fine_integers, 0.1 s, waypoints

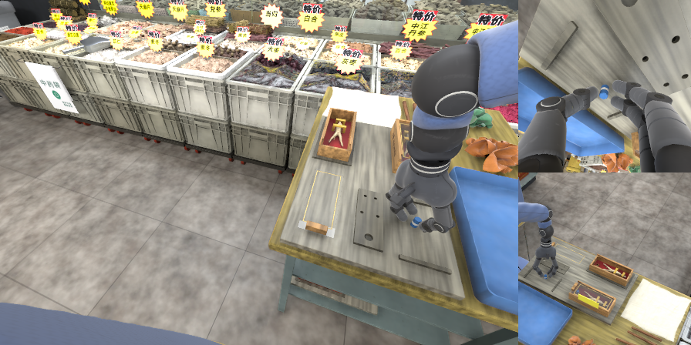R 606 -86 53, 19 -25 -95, 53 84 -12, 22, tips 0 -22 177, 15 22 178, -15 22 178. Base. Camera 124 43 521, 60 40 -69, 55 -84 0
60553,-8591,5334,7799,27668,-2817,2200,0,-2244,17687,1517,2213,17833,-1517,2201,17810,0,0,0

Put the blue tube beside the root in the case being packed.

61543,-9378,5534,9147,29655,-478,2245,0,-2289,17703,1517,2224,17847,-1517,2229,17805,-42,68,5
